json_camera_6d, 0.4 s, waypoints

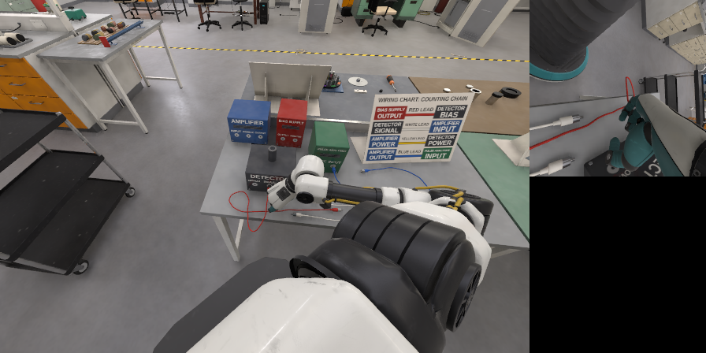R 61 92 717, 4 16 99, -79 61 -7, 19, tips 17 23 107, 17 71 107, 6 44 74, -10 40 66, -22 39 60. Base. Head -38 52. Camera 1536, 0 -61 -79
{"arm": {"position": [0.061, 0.092, 0.717], "rotation": [0.616, 0.773, -0.151, -0.786, 0.614, -0.068], "gripper": 0.019, "thumb": [0.017, 0.023, 0.107], "index": [0.017, 0.071, 0.107], "middle": [0.006, 0.044, 0.074], "ring": [-0.010, 0.040, 0.066], "little": [-0.022, 0.039, 0.060]}, "base": [0.000, 0.000, 0.000], "head": [-0.665, 0.907]}

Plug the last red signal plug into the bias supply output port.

{"arm": {"position": [0.120, 0.095, 0.715], "rotation": [0.858, 0.432, -0.278, -0.501, 0.823, -0.268], "gripper": 0.020, "thumb": [0.017, 0.022, 0.106], "index": [0.017, 0.071, 0.107], "middle": [0.006, 0.044, 0.074], "ring": [-0.010, 0.040, 0.066], "little": [-0.021, 0.039, 0.060]}, "base": [0.000, 0.000, 0.000], "head": [-0.664, 0.907]}
